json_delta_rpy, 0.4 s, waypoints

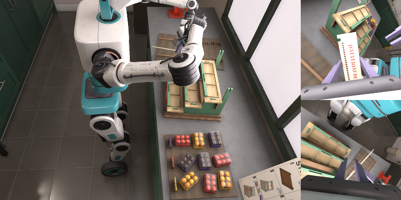R 405 3 1080, -6 41 -91, -28 87 41, 28. L 473 147 979, -24 -61 -75, -59 -53 61, 68. Base. Camera 117 -841 1816, 11 60 -79, 99 -13 4

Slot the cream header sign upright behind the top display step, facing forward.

{"right": {"position": {"x": -27.7, "y": 21.2, "z": 8.1}, "rotation": {"roll": 4.5, "pitch": 4.6, "yaw": -14.6}}, "left": {"position": {"x": -30.8, "y": -43.9, "z": 24.4}, "rotation": {"roll": -6.8, "pitch": 12.4, "yaw": 18.8}, "grip": 0.45}}
